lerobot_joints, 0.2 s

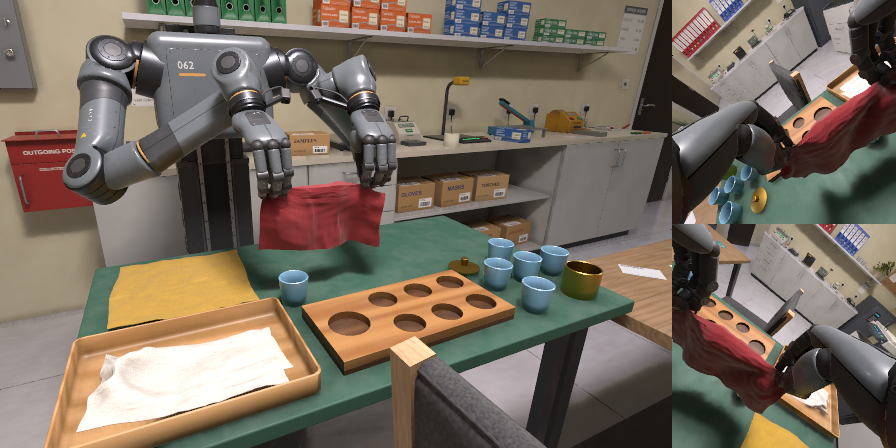R joints 38 18 -47 118 9 -101 60, 524 25 211, 7 6 -100, 100 6 7, 0, tips 18 42 121, 24 56 124, 6 57 123, -13 54 121. L joints 14 42 -17 134 27 -90 41, 524 199 209, 6 -5 -100, -100 6 -7, 0, tips 18 -43 121, 24 -57 124, 6 -56 123, -13 -54 121. Torso joints 670. Base. Camera 1167 -159 381, -86 39 -34, 42 91 1
{"right_j1.pos": 37.8, "right_j2.pos": 17.9, "right_j3.pos": -46.7, "right_j4.pos": 118.2, "right_j5.pos": 8.7, "right_j6.pos": -101.2, "right_j7.pos": 59.9, "right_grip.pos": 0, "right_thumb_x.pos": 17.6, "right_thumb_y.pos": 41.6, "right_thumb_z.pos": 121.4, "right_index_x.pos": 24.3, "right_index_y.pos": 56.0, "right_index_z.pos": 123.5, "right_middle_x.pos": 5.6, "right_middle_y.pos": 57.1, "right_middle_z.pos": 123.4, "right_ring_x.pos": -13.2, "right_ring_y.pos": 54.0, "right_ring_z.pos": 121.2, "left_j1.pos": 14.5, "left_j2.pos": 42.0, "left_j3.pos": -17.2, "left_j4.pos": 133.9, "left_j5.pos": 27.3, "left_j6.pos": -89.8, "left_j7.pos": 40.9, "left_grip.pos": 0, "left_thumb_x.pos": 17.5, "left_thumb_y.pos": -42.8, "left_thumb_z.pos": 120.9, "left_index_x.pos": 24.4, "left_index_y.pos": -56.9, "left_index_z.pos": 123.6, "left_middle_x.pos": 5.6, "left_middle_y.pos": -55.6, "left_middle_z.pos": 123.4, "left_ring_x.pos": -13.2, "left_ring_y.pos": -53.6, "left_ring_z.pos": 120.8, "t1.pos": 669.8, "forward.pos": 0.0, "left.pos": 0.0, "turn_left.pos": 0.0}

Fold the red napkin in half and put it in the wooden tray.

{"right_j1.pos": 36.6, "right_j2.pos": 21.1, "right_j3.pos": -43.8, "right_j4.pos": 118.1, "right_j5.pos": 9.7, "right_j6.pos": -97.6, "right_j7.pos": 57.2, "right_grip.pos": 0, "right_thumb_x.pos": 18.1, "right_thumb_y.pos": 44.7, "right_thumb_z.pos": 120.8, "right_index_x.pos": 24.5, "right_index_y.pos": 54.1, "right_index_z.pos": 123.0, "right_middle_x.pos": 5.6, "right_middle_y.pos": 56.8, "right_middle_z.pos": 123.5, "right_ring_x.pos": -13.4, "right_ring_y.pos": 54.4, "right_ring_z.pos": 121.3, "left_j1.pos": 19.5, "left_j2.pos": 39.7, "left_j3.pos": -22.1, "left_j4.pos": 129.9, "left_j5.pos": 24.0, "left_j6.pos": -88.9, "left_j7.pos": 42.9, "left_grip.pos": 1, "left_thumb_x.pos": 17.9, "left_thumb_y.pos": -44.6, "left_thumb_z.pos": 120.2, "left_index_x.pos": 24.4, "left_index_y.pos": -53.9, "left_index_z.pos": 122.6, "left_middle_x.pos": 5.6, "left_middle_y.pos": -55.6, "left_middle_z.pos": 123.4, "left_ring_x.pos": -13.3, "left_ring_y.pos": -54.0, "left_ring_z.pos": 120.8, "t1.pos": 669.8, "forward.pos": 0.0, "left.pos": 0.0, "turn_left.pos": 0.0}
